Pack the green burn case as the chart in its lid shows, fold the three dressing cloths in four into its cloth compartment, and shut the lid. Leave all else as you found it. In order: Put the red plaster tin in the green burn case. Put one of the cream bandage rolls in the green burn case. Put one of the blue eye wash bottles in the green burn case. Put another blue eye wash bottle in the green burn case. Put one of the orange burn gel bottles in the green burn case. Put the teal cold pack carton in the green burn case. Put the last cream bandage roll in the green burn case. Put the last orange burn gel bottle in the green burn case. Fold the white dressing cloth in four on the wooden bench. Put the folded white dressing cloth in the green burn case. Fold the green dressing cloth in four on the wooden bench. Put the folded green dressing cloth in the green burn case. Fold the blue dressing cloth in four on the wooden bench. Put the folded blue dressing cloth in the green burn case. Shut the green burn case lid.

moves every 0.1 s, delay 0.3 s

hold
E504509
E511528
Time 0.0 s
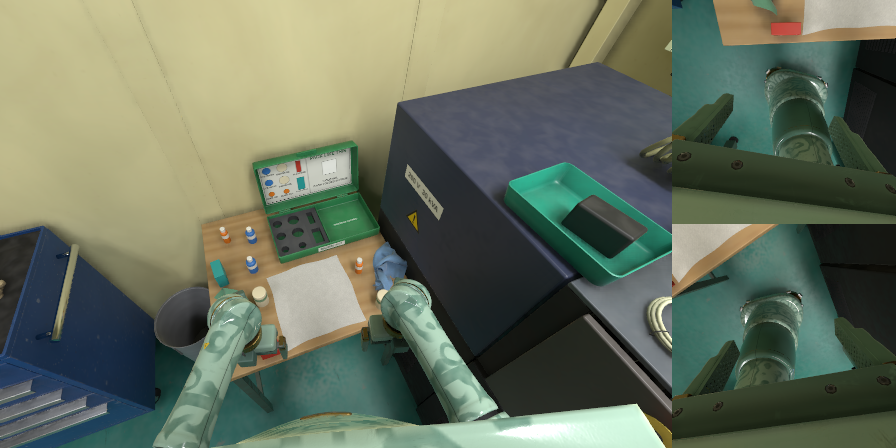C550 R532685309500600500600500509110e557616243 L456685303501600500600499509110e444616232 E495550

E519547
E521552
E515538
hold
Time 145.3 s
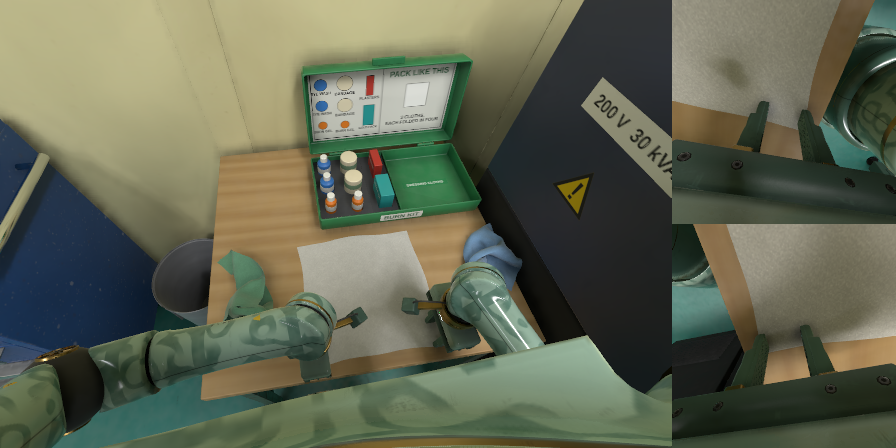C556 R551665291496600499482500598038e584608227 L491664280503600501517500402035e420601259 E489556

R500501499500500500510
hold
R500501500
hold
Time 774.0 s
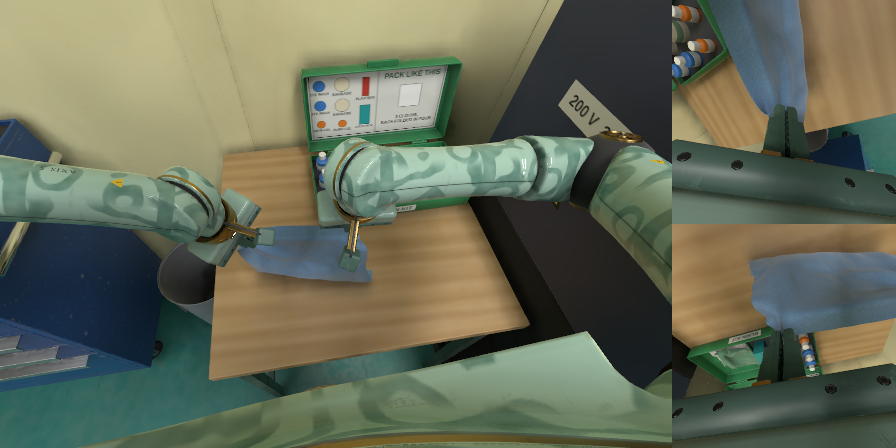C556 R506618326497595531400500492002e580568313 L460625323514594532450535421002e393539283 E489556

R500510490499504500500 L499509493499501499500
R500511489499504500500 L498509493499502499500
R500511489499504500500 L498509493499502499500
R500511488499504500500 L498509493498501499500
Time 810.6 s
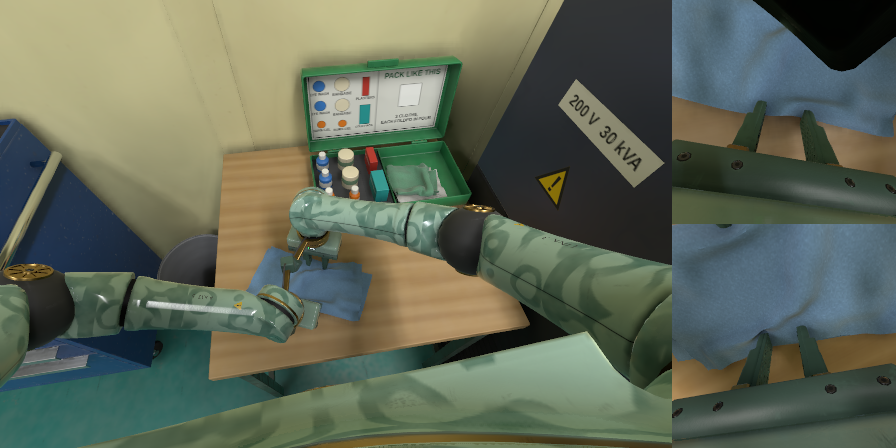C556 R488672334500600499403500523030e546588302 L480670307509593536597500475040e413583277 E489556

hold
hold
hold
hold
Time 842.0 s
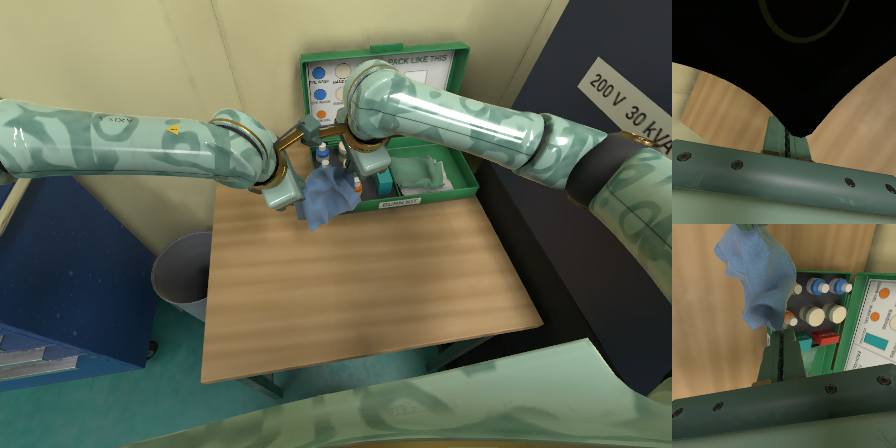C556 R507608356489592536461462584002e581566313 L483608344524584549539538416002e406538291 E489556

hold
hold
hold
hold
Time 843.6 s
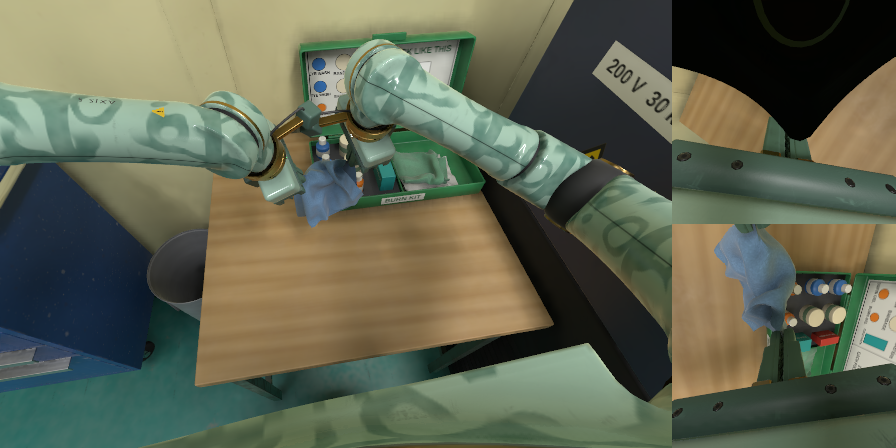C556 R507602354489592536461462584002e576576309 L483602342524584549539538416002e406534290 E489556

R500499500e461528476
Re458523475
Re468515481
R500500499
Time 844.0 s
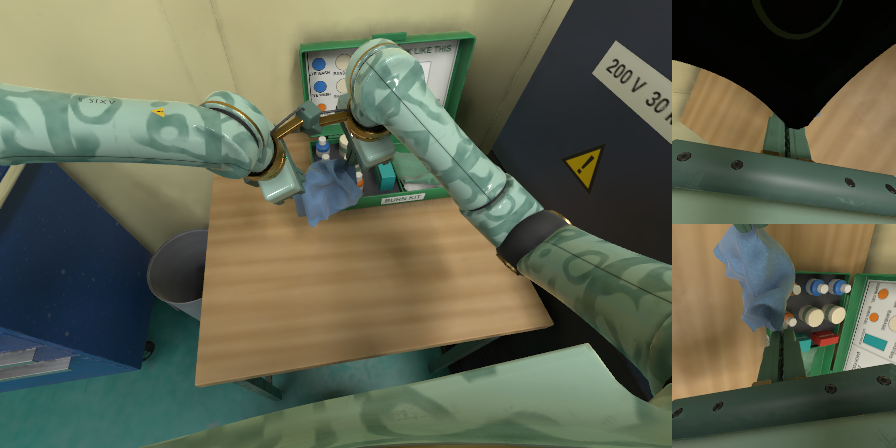C556 R507603354489593536461462584002e564590300 L483602342524584549539538416002e406534290 E489556

hold
hold
hold
hold
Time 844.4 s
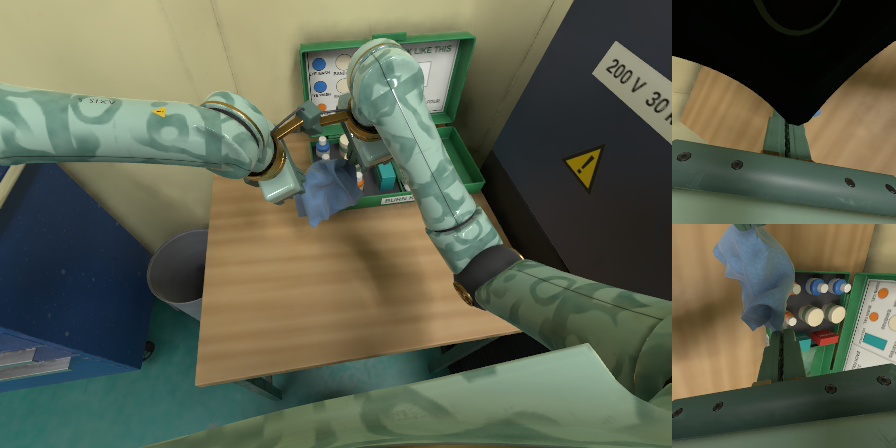C556 R508603354489592537461462584002e552597293 L483602342524584549539538416002e406534290 E489556

hold
hold
Re491503495
Re487504493
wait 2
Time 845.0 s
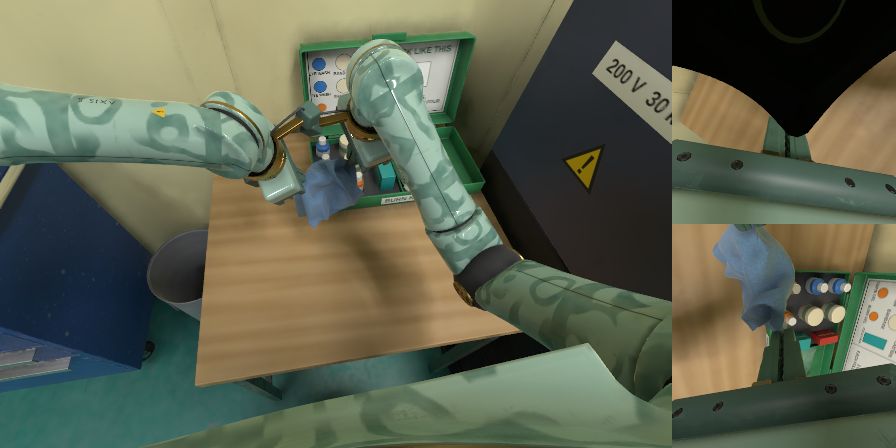C556 R508603354489592537461462584002e552596293 L483602342524584549539538416002e406534290 E489556

hold
hold
hold
B501496498
B505485490
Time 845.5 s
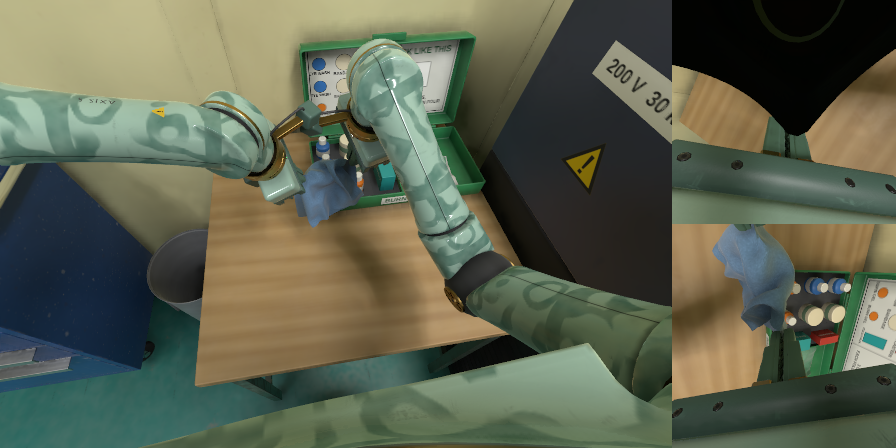C556 R508603354489592537461462584002e549597291 L483602342524584549539538416002e406534290 E489556

B510470480
B513458472
B513454469
B512458472
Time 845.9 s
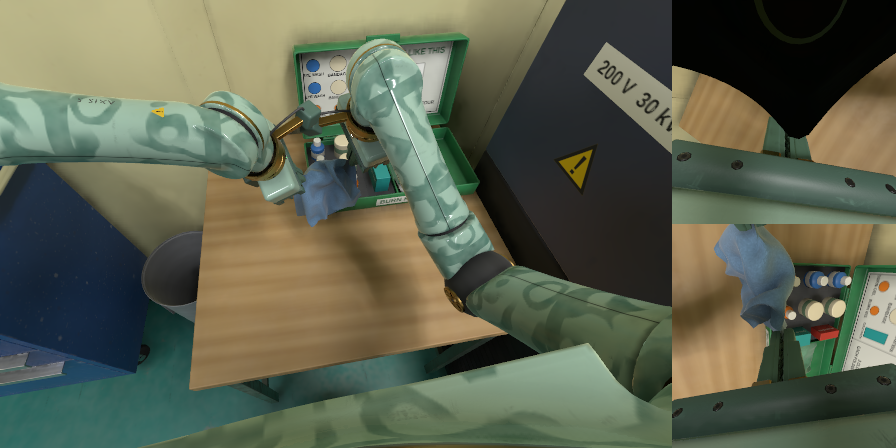C556 R508602354490592537461462584002e548598291 L484602343525584549539538416002e405534289 E489556

B509469480
B505485489
B503496486
L496499498 B505500472
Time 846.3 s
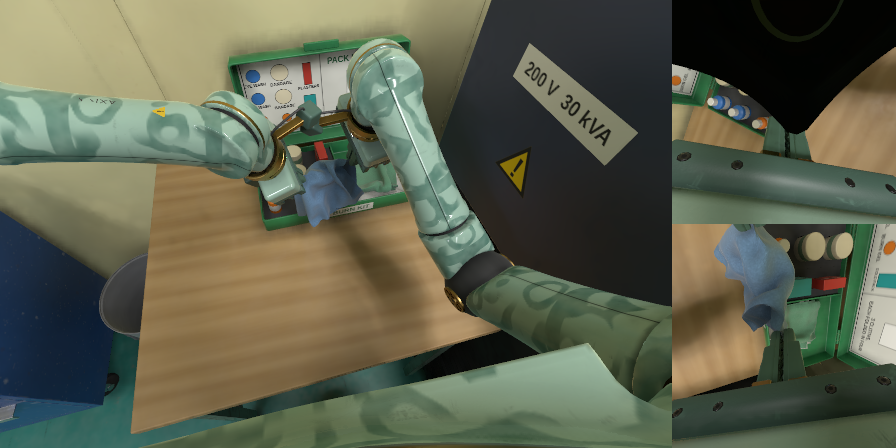C556 R507603354489592537461462584002e546597290 L483602342524584549539538416002e403534288 E489556

B508501456
B510501447
B509500448
B507500458
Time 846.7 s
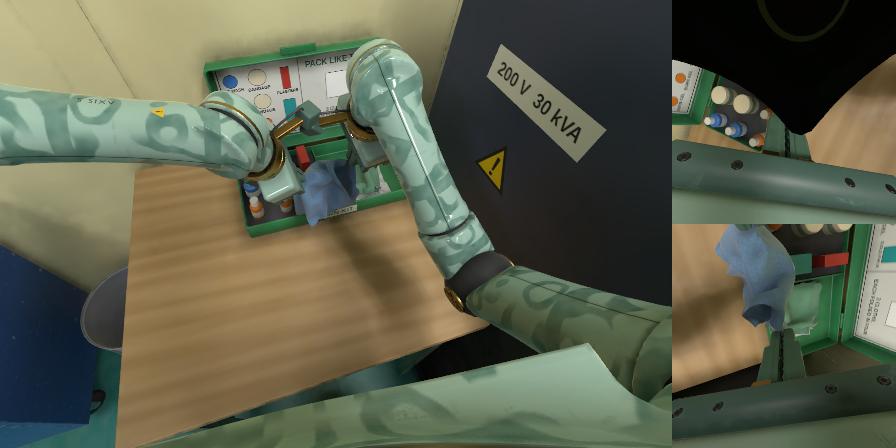C556 R508602354490592537461462584002e549597291 L483602343524584549539538416002e406534290 E489556

B504501477
hold
hold
hold
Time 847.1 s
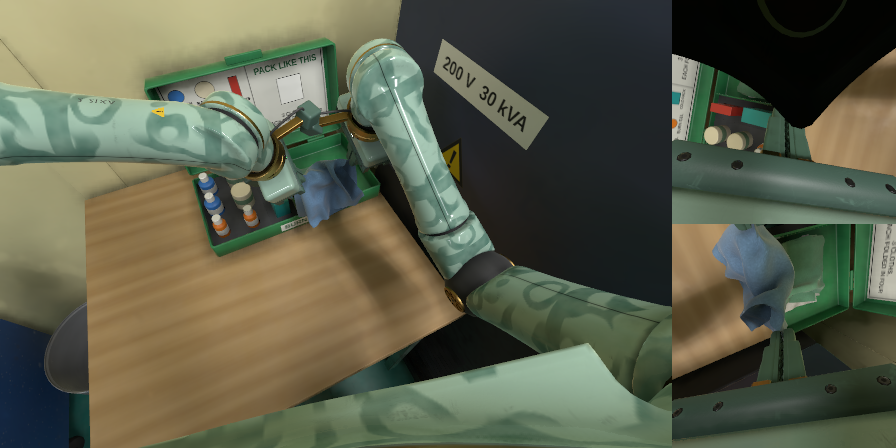C556 R508603354489592537461462584002e548597291 L483602342524584549539538416002e405534289 E489556

hold
hold
hold
hold
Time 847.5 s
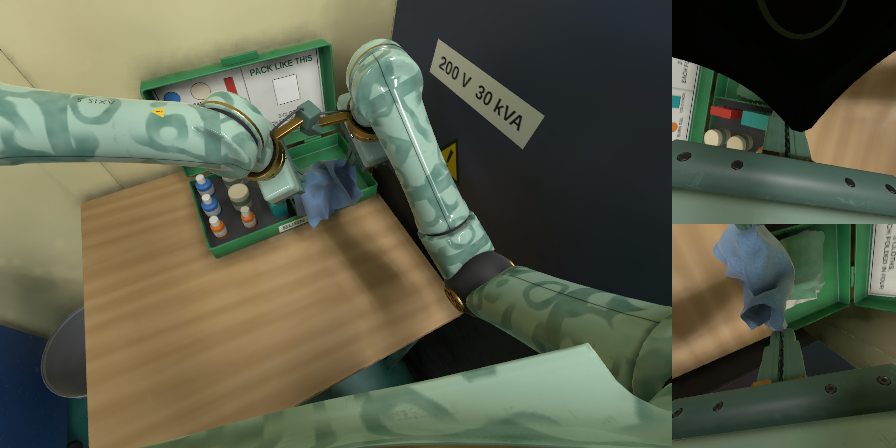C556 R508603354489592537461462584002e549597291 L483602342524584549539538416002e405534290 E489556

hold
hold
hold
hold
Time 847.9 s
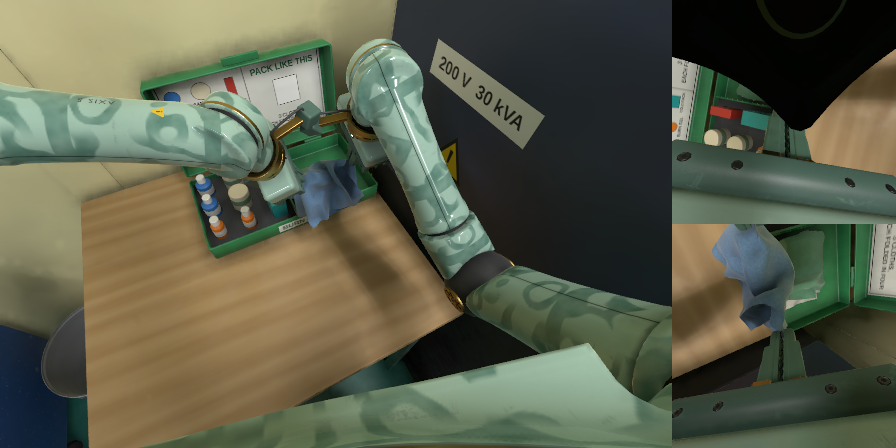C556 R508603354489592537461462584002e549597291 L483602342524584549539538416002e405534290 E489556

hold
hold
hold
hold
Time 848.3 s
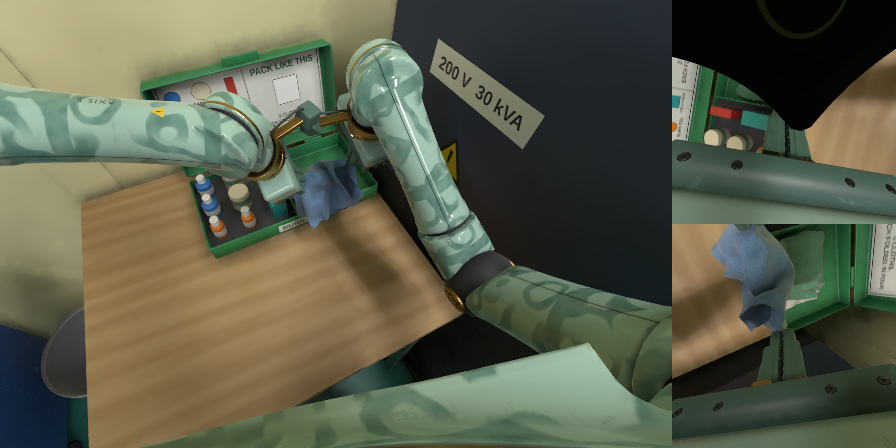C556 R508603354489592537461462584002e549597291 L483602342524584549539538416002e405534290 E489556

hold
R499499501 L499499501
R498499503499500500500 L498499503
R496499506498500499500 L496499507
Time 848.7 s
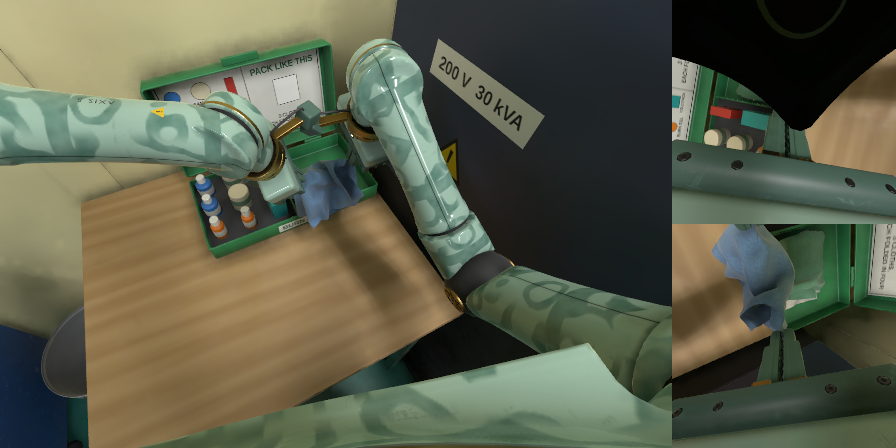C556 R508603354489592537461462584002e549597291 L483602342524584549539538416002e405534290 E489556

R495499509498500499500 L495499510
R494499512498500499500 L493499512
R493498514498500499500 L492499513
R492498514497500499500 L492499514
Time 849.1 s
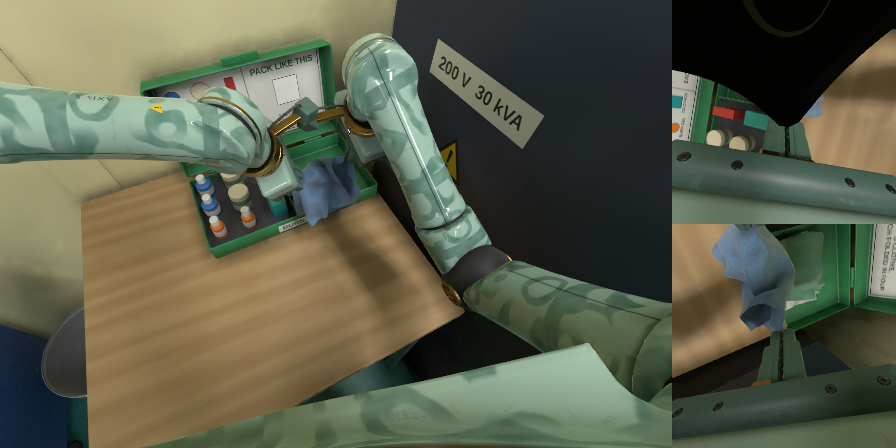C556 R506602356490593534460465585002e547595293 L482602345524584549539538416002e405534290 E489556

R492498514497500499500 L492499515
R492498514497500499500 L492499515
R492498514497500499500 L492499515
R492498514497500499500 L492498514
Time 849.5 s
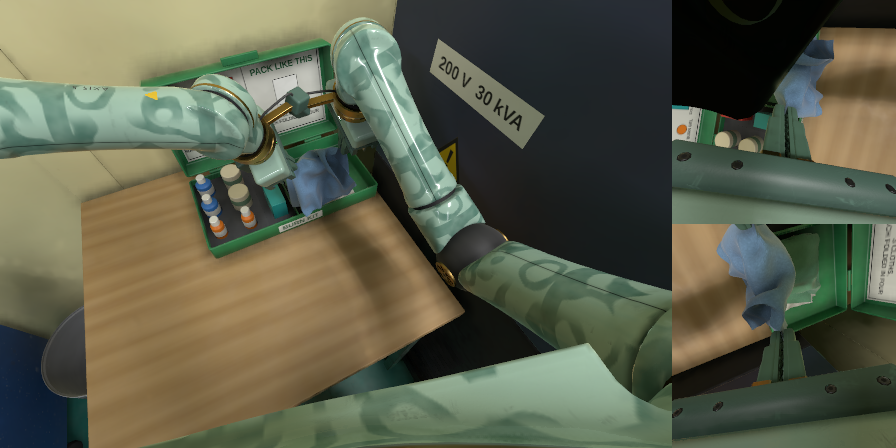C556 R503602362492595531460469586002e545591298 L479602350524584549539538416002e405535290 E489556

R493498514497500499500 L492498514
R493498513498500499500 L492499514
R493498513498500499500 L492499514
R493498512498500499500 L493499513
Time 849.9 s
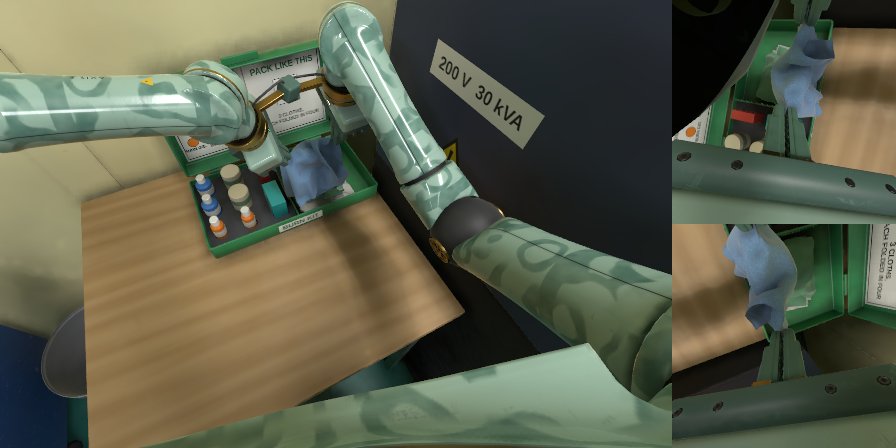C556 R500602368494596526459474587002e542584303 L475602357524584549539537416002e405535290 E489556

R494498511498500499500 L494498511
R496499507 L496499508
R497499504499500500500 L497499505
R499499502
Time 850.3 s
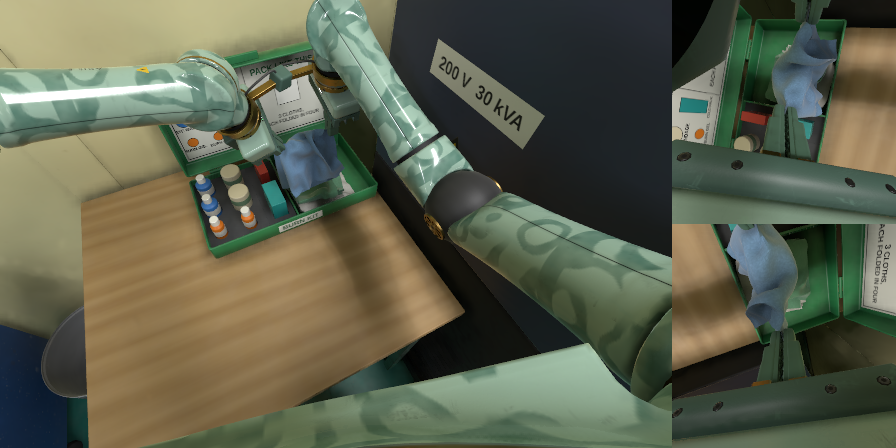C556 R497602374495597522459478588002e540577308 L472602363524584549539537416002e406536290 E489556

hold
hold
hold
hold
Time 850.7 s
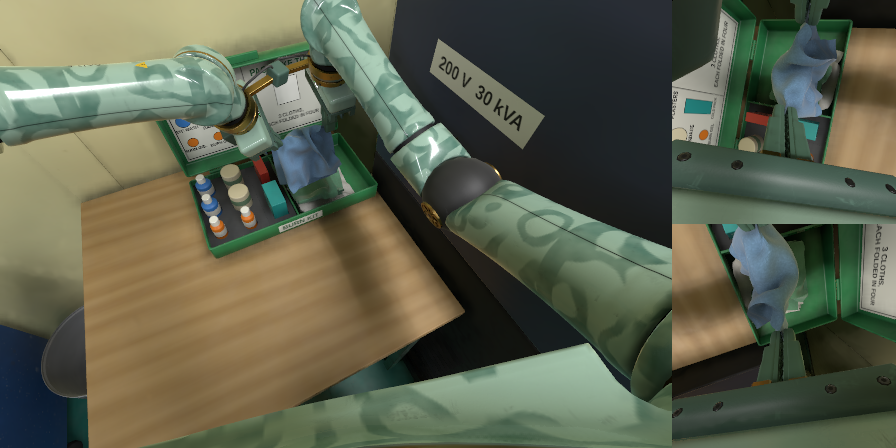C556 R496601376496598521459479589002e538573309 L471601365524584549539538416002e406537290 E489556

hold
R501499499 L501499500
hold
hold
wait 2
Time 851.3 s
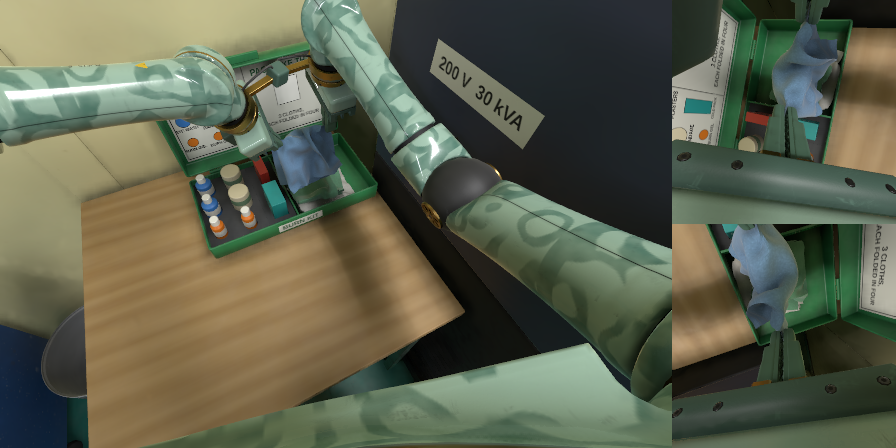C556 R496601375496598521459479589002e538573309 L471601365524584549539538416002e406537290 E489556

hold
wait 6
Re494501497
hold
hold
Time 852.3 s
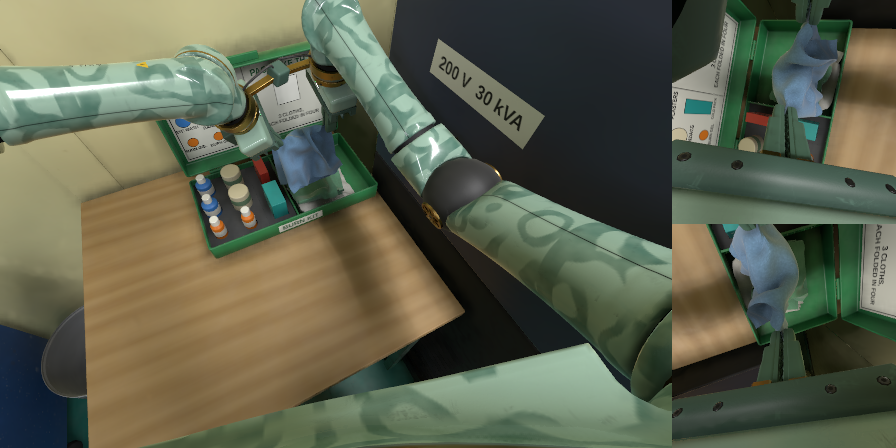C556 R496601375496598521459479589002e538573309 L471601365524584549539538416002e406537290 E489556

hold
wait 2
R500500502501500500500 L500500501
R500501504502501501500 L500501504
R499502507503502501500 L499503508502500501500
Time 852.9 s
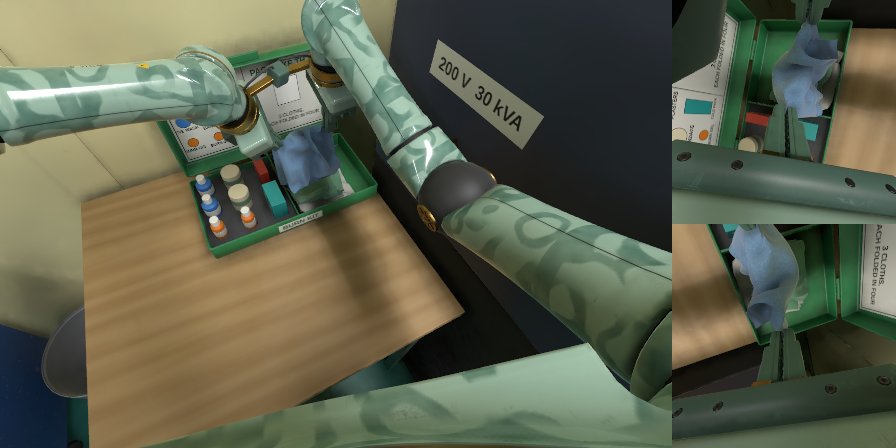C556 R496602375496598521459479589002e537574309 L471602365524584549539538416002e406537290 E489556

R498504510504503502500 L499504511503500501500
R498505514506504503500 L498504514503500501500
R498505517507505504500 L498505516504500502500
R498506517508505503500 L498506517504499502500
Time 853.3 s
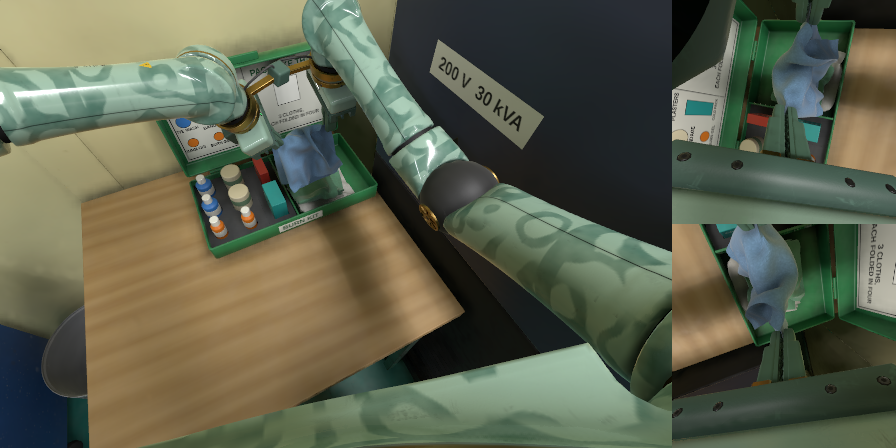C556 R496602377495597523460477589002e537574309 L471602367524584549539538416002e407538291 E489556

R498506517508505503500 L498506517504499502500
R498506517508505504500 L498505517504500502500
R498505517507505504500 L498505517504500502500
R498505517507504504500 L498506517504500501500
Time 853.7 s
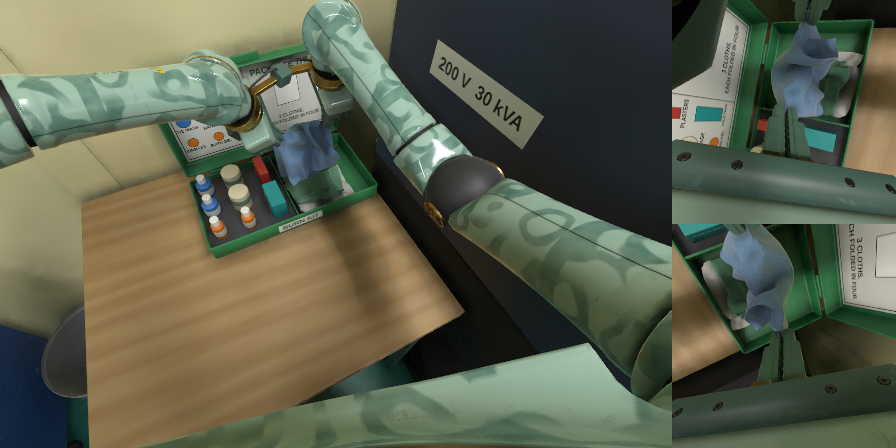C556 R495605384493594532467467589002e539573310 L470605373522582553538543418002e411541292 E489556

R497504517508504503500 L498505517504500501500
R498504515507504503500 L498505515504500501500
R498503513506504503500 L498503513503500501500
R499503509504503502500 L499502509503500501500
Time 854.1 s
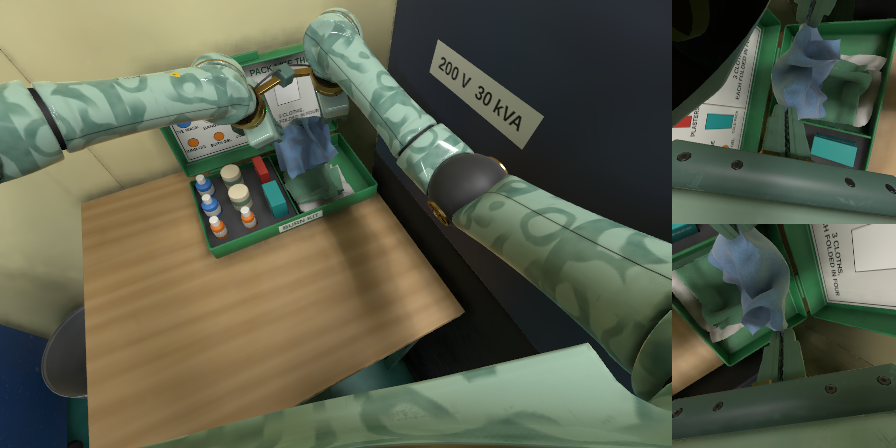C556 R494607391491590542475457587002e540572310 L470607381520579557537548421002e416544294 E489556

R499502505503502501500 L500502506
R500500502
hold
hold
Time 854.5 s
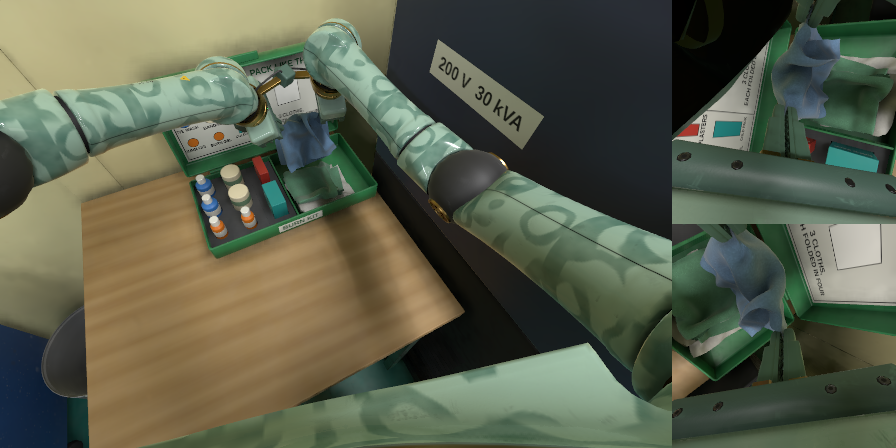C556 R494609397491586550481449584002e540571311 L469609386519577561536552423002e420547294 E489556

hold
hold
hold
hold
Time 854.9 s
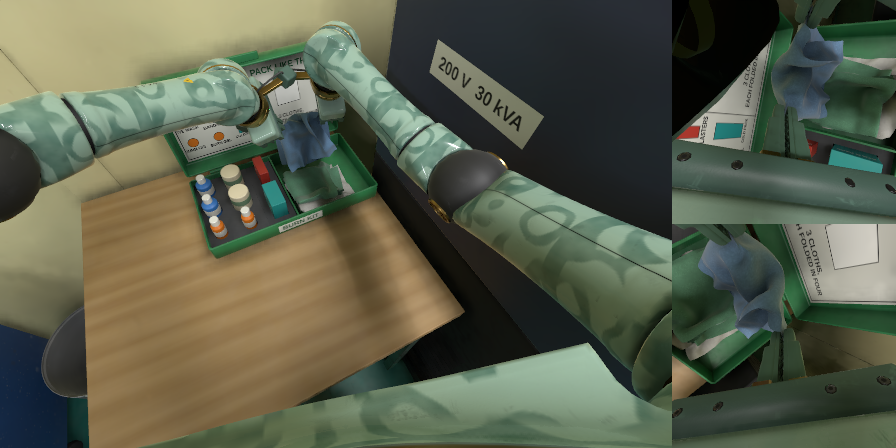C556 R494609398491585551482448583002e540571311 L469610387519577561536553423002e421547295 E489556

hold
R499500500 L499500500
R499501502501501501500 L499501502
R498502503501501502500 L498502503501500501500
R498503505501501502500 L498503505
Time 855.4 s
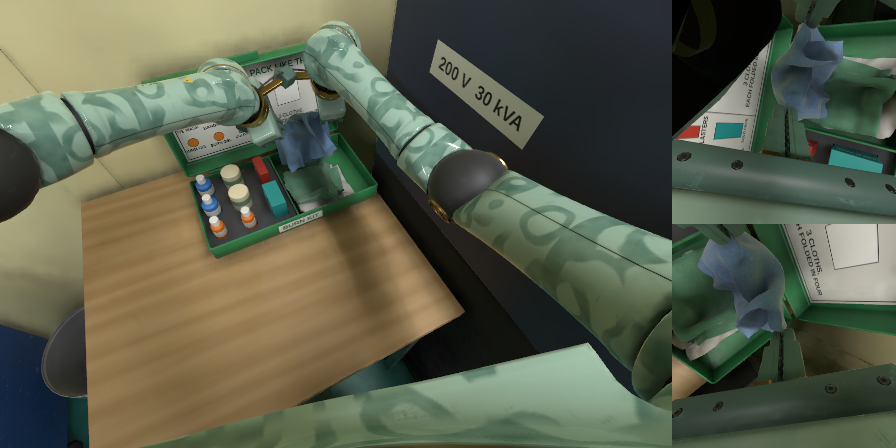C556 R494610398491585551482448584002e540571311 L469610387519577561536553423002e421547295 E489556

R497503506502502502500 L497504506501501501500
R496504507502502503500 L497505507502501501500
R496505507502502503500 L496505507
R496505507502502503500 L496505507502500501500
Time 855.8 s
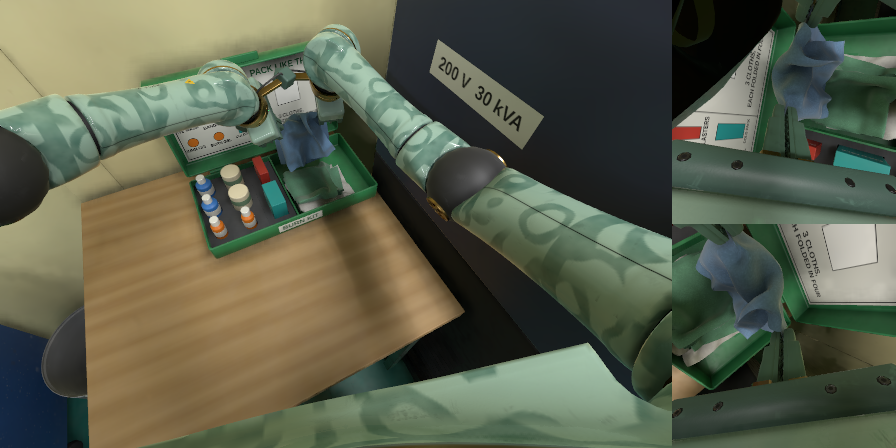C556 R493611400490585552484447583002e539571311 L468611389518576562535554423002e422548295 E489556

R497505506502502502500 L497505506
R498506505502502502500 L498507504501501501500
R498508503 L498508503
R499509501 L499508502501500500500
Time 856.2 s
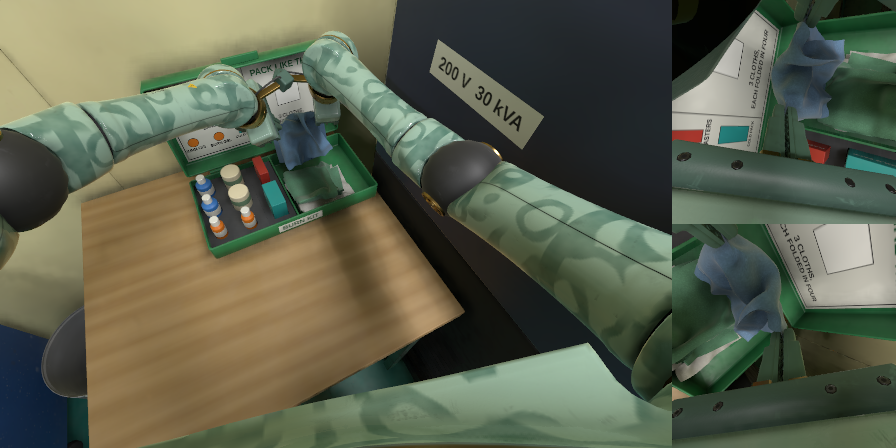C556 R491613403488583555489444582002e537568312 L466613392518575564534556424002e425551295 E489556

R499507500 L500507501
R500506499 L500507499
R500505499 L500505499
R500504499 L500503500
